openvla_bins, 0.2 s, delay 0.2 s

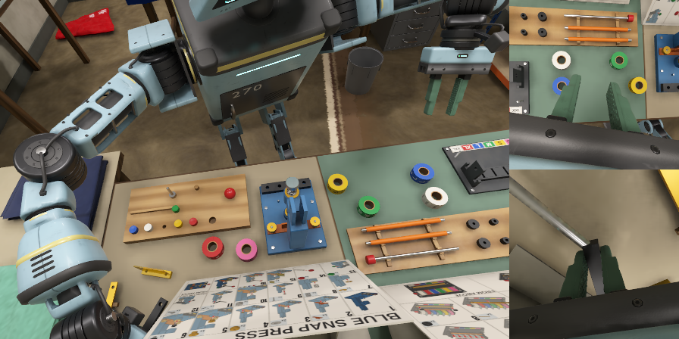R -250 368 603, 8 54 84, -89 -35 30, 18. L 397 -130 580, 2 89 45, -99 -5 14, 34. Base. Camera 734, -9 -53 -84

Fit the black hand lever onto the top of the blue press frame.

114 89 121 125 103 87 21 128 128 128 128 128 128 78 128 128 128
